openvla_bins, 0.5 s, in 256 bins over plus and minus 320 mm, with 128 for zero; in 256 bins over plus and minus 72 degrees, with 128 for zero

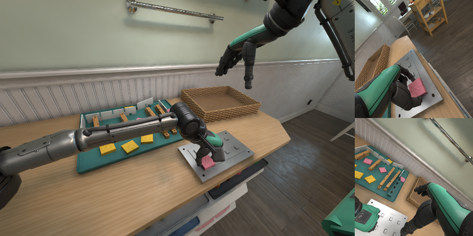R 161 -119 385, -9 83 56, -43 -54 73, 96, tips 15 -12 123, 21 106 124, 4 106 125, -13 107 122, -28 104 102. L 99 142 447, -8 81 58, -87 23 -43, 28, tips 15 -18 124, 16 -76 125, 6 -45 62, -10 -42 56, -22 -42 51. Base. Head -26 24. Camera 398, 8 -82 -56

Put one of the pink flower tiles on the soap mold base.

128 128 128 128 128 128 255 128 128 128 128 128 128 128 128 128 128 128 128 128 128 128 128 129 129 128 128 128 82 127 136 129 127 120 129 128 128 128 128 128 128 128 128 128 128 128 128 128 128
